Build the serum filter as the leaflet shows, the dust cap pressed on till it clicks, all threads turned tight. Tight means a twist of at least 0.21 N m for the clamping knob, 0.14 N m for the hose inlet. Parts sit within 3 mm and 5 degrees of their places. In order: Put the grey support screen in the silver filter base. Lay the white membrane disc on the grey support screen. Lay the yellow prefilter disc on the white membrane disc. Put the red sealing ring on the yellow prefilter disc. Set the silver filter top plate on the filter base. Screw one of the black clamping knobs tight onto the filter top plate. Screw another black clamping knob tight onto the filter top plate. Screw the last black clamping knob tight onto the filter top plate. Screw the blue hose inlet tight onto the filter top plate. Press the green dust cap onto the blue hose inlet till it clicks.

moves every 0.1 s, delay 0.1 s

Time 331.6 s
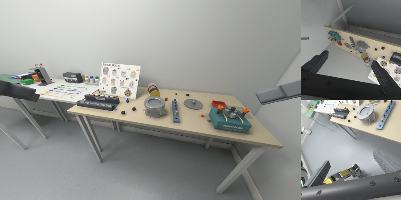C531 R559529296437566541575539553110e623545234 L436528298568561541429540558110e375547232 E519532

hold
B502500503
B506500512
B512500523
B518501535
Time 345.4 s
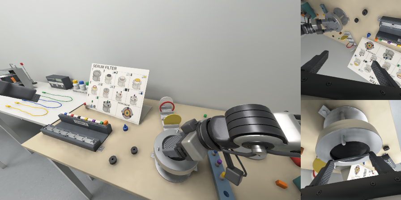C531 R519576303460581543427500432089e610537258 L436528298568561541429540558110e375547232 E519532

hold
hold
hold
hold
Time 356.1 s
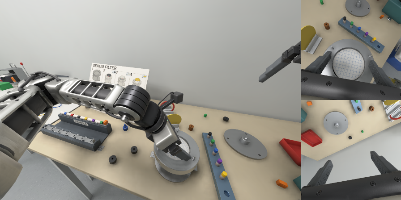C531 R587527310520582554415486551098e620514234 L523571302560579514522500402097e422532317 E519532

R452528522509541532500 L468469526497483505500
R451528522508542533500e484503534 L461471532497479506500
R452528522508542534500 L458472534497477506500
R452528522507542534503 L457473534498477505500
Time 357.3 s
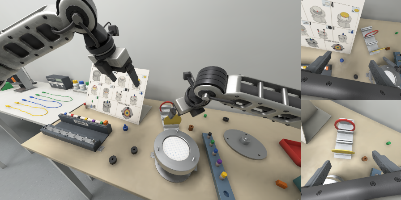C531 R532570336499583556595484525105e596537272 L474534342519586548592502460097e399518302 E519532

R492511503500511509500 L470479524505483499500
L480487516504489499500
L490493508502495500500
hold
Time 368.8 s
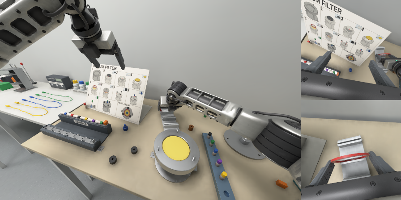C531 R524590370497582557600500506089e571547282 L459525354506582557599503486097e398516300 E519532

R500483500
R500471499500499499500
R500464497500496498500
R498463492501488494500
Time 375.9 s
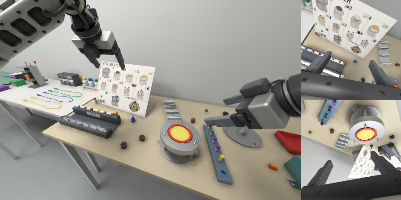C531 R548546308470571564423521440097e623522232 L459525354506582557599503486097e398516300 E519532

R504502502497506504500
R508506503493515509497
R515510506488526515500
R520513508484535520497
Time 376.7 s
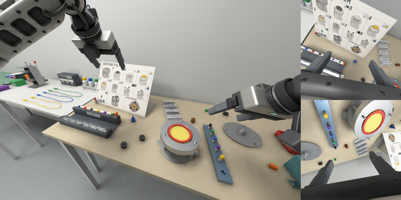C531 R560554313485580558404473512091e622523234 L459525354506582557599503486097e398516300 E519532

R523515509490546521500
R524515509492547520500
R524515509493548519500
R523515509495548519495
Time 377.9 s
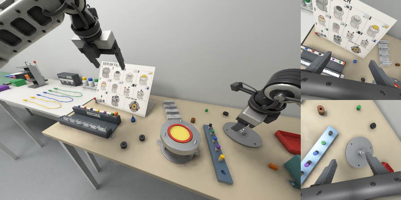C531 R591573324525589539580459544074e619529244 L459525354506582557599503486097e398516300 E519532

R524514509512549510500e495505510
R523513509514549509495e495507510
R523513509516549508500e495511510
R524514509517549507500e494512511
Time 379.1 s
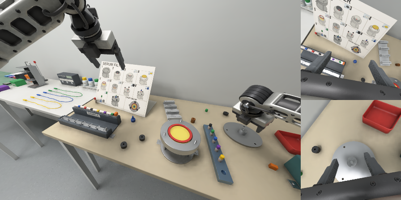C531 R613585333552582524540500408066e614539254 L459525354506582557599503486097e398516300 E519532

R499509501500500500490
R499518501500500500482
R499523501
R500521502
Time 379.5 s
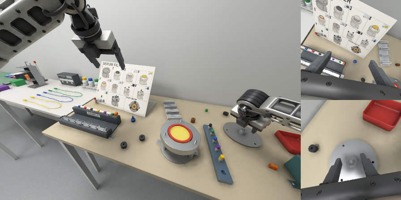C531 R613590333552582523540500409048e613541254 L459525354506582557599503486097e398516300 E519532

R500516501
R500511500
hold
R500501500500500500497
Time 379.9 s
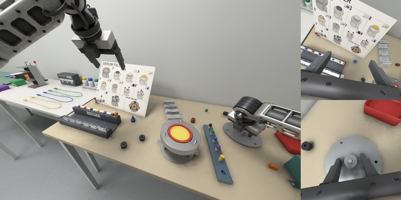C531 R613597333552582523540500409048e613544254 L459525354506582557599503486097e398516300 E519532

hold
R500500500500500500460
R500500500500500500460
R500500500500500500490
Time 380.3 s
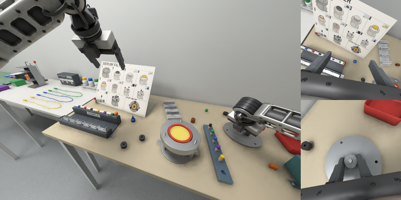C531 R613597333552582523541500409031e613544255 L459525354506582557599503486097e398516300 E519532

R500500500500500500490
R500500500500500500490
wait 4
R500490500
R499480499
R492464497500499500500
R481456493501497500500
R469454487501494500500
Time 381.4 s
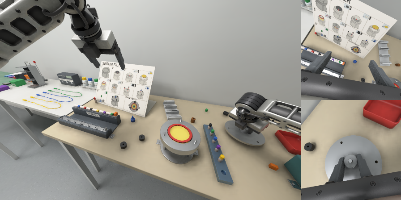C532 R612591332552583523541499409031e613541254 L459525353506582557599503486097e398516299 E519532

R461458482500493500500
R458461480500492500500
R457464480500492500500e497482504
R458464481501492500500e496471503
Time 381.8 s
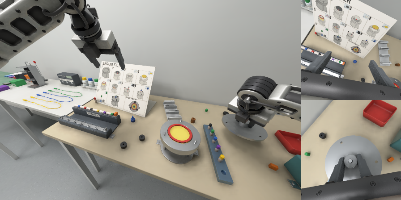C532 R597575325548583527550499413031e614535253 L459525354506582557599503486097e398516299 E519532

R456466481501492500500e492462505
R453474482501492499500e488461507
R451480484501492499500e483461510
R448490485500492500500e477466514
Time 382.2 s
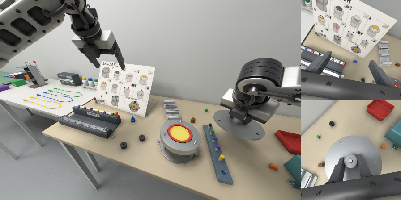C532 R578563318544583533560500420031e611522255 L459525354506582557599503486097e398516299 E519532

R446496487500492500500e473472518
R444500487501492499500e469482523
R444500487501492499500e465483523
R444500487501492500500e461480520
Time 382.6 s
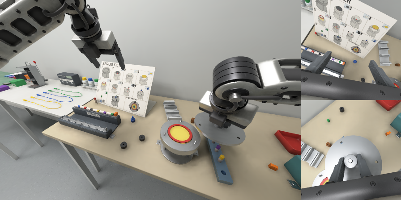C532 R556562312540583538569500427031e600511263 L459525353506582557599503486097e398516299 E519532

R445500487501493500500e459484520
R446500487501492499500e457491520
R449500488501492499500e457495518
R460499491501494499500e466497512
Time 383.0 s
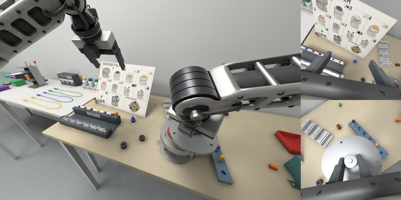C532 R532564307536583543577500436031e583506272 L459525353506582557599503486097e398516299 E519532

R473498494501496500500e476498507
R487497497e488499503
Re496497500
R500497499
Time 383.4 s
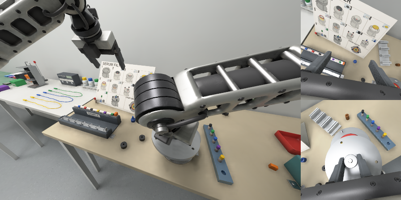C532 R520564304534582546581500441031e572505276 L459525353506582557599503486097e398516299 E519532

hold
R500497500
R502497503501500499500
R506498507
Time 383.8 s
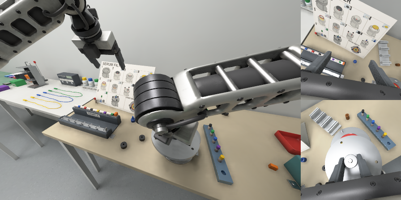C532 R520564304534582546581500441031e572505276 L459525353506582557599503486097e398516299 E519532

R511500513
R514501518
R515501520
R514502519
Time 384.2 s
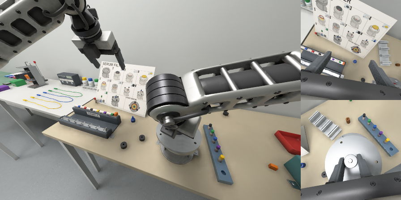C532 R525566311534582546581500441031e575506276 L459525353506582557599503486097e398516299 E519532

R510502513501500499500
R506502507
R502502503
R500503500
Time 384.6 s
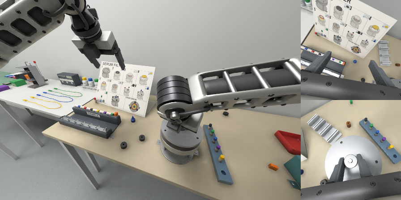C532 R529568316535582546581499441031e579509275 L459525353506582557599503486097e398516299 E519532

R499505499
R499506498
R499510499
R499513499
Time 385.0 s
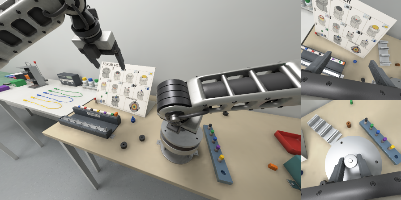C531 R529569317535581547581500441031e579509276 L459525354506582557599503486097e398516300 E519532

R499515499
R499516499
R499517499
hold
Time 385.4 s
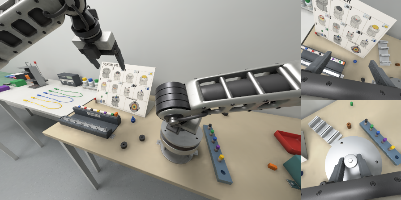C531 R529570317536580549580500441031e578510277 L459525354506582557599503486097e398516300 E519532

hold
R499510499
R499503499
R501494500
R499484499
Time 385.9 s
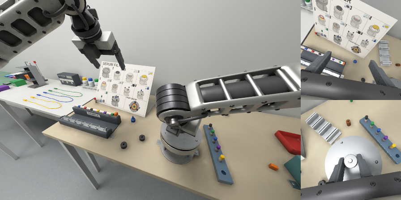C532 R529572316535582546581499441031e579510276 L459525353506582557599503486097e398516299 E519532

R499487499
hold
R499495499
hold
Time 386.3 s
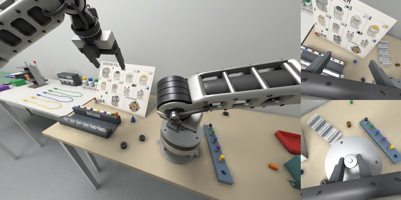C532 R529568316534582546581499441031e579509276 L459525353506582557599503486097e398516299 E519532

hold
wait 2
R499497498501500500500
R499498498
R499499499502500499500
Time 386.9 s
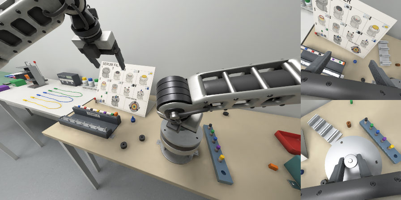C532 R529568316534582547581500441031e579509276 L459525353506582557599503486097e398516299 E519532

R499501499
R499502499
R500503499
R500504499500500500500
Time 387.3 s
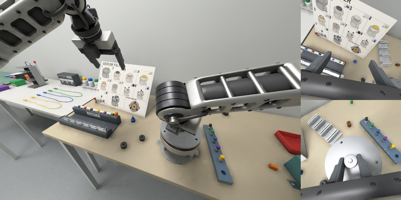C532 R529570316535581548581500441031e578510276 L459525353506582557599503486097e398516299 E519532

R499505499
R499504499
R499502499
R500500499
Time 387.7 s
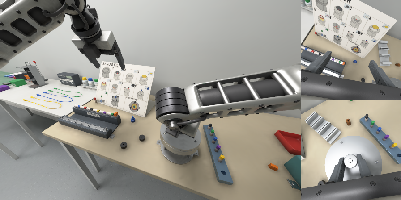C532 R529573316535581547581500441031e578511277 L459525353506582557599503486097e398516299 E519532

hold
hold
R500501500500500500519 L504509496497493495497
R500499500 L509520491494484490489
R500492500 L516536486489471484500
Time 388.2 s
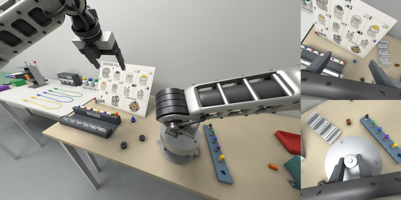C531 R529573316535581548581500441033e578512277 L460526353506583556599500489094e398516300 E519532

R501484499 L521547481485461480492
R506473499 L524553478484455479500
R513465498e514481485 L525554477484452480492
R529465495e528482477 L525554477485451482500e513510513
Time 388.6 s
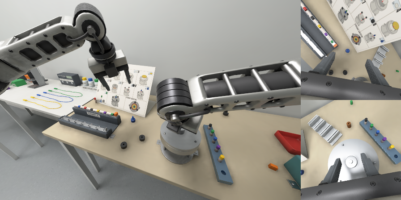C531 R530567316535581548581500441050e580508275 L468545345504591541588477542078e401520304 E519532

R544470492500500501500e542489470 L525553477485450485491e515510513
R553473491e548495463 L525552477485449488500e518512516
R555475491500500501500e547499459 L525553478485448490492e520516515
R556475491500500501500e544503456 L524552478485448493500e521518515
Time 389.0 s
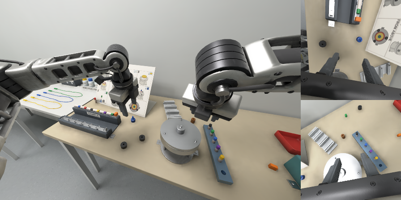C531 R546553313534581548581501441050e595503263 L479568336501598522529479593061e408525310 E519532

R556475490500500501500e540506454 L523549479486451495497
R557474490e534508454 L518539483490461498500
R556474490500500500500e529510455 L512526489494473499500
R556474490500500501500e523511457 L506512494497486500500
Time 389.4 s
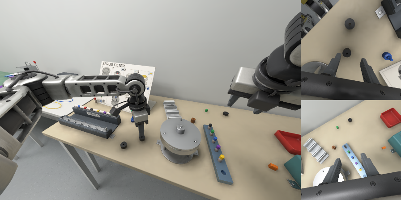C532 R570542309532582548581503441050e613505243 L488589327500600503462497592050e417532315 E519532

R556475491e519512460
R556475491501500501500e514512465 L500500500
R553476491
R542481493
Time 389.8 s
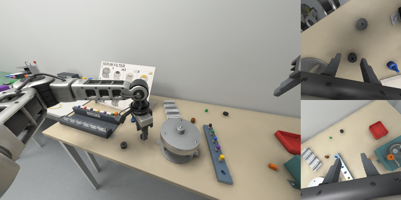C531 R595531305530582549581505442050e621510226 L490592325500600500450500587050e419534316 E519532

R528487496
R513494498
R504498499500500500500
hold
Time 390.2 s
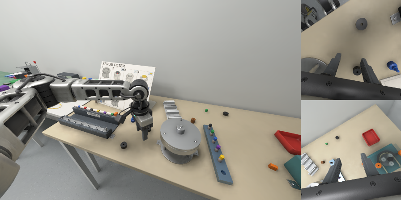C531 R608525303530582549581505442050e623513220 L490592325500600500451500587050e418534316 E519532

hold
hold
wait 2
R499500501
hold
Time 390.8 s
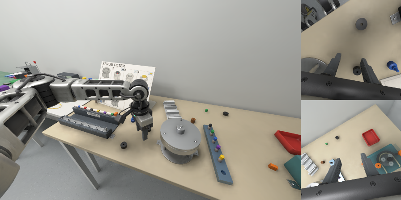C531 R608525303530582549581505442050e623513220 L490592325500600500451500587050e418534316 E519532

hold
hold
L500491500500490500500
L501483501500479500500
L503485506500468500500
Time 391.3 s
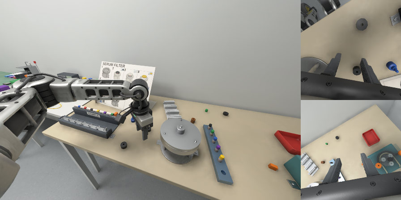C531 R608525303530582549581505442050e623513220 L490591325500600500446500584050e418533316 E519532

L506492512500460500500
L509501517500456500500
L511508520500456500500
L511512521500457500500
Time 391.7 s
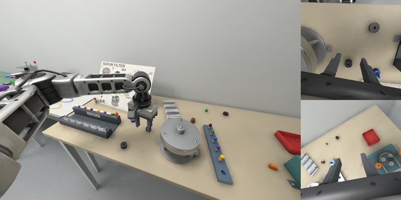C531 R608525303530582549581505442050e623513220 L492587330500600500410500543050e421532317 E519532

L510511520500460500500e512502504
L508508515500470499500e510500503
L505505509500481499500
R500500500 L502502504500491500500
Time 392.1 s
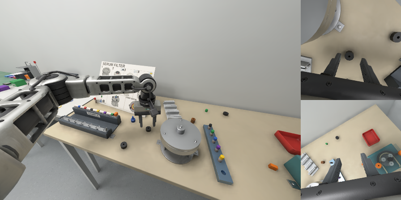C531 R608525303530582549581505442050e623513220 L497591338500600500401500489050e427533319 E519532

L501501501500497500500
hold
hold
L499504500500493500496
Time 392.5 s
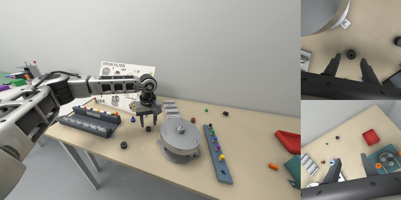C531 R608525303530582549581505442050e623513220 L497591339501600500402500480050e428533319 E519532

L499509500500486501490
L499515499500485501500
L500517499501488500500
L500515500501493500500
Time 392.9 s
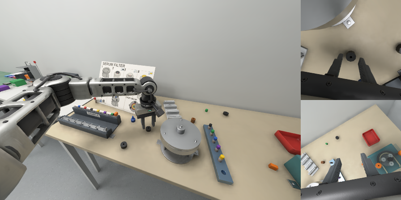C531 R608525303530582549581505442050e623513220 L497595339500600500406500465040e428535319 E519532

L500511500500497500500
hold
L500501500500500500497
L500500500500500500460
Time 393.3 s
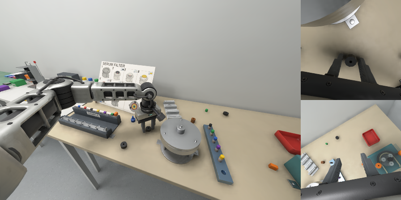C531 R608525303530582549581505442050e623513220 L497600339500600500409500459040e428537319 E519532

hold
hold
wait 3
L500490500
L500479499500499500500
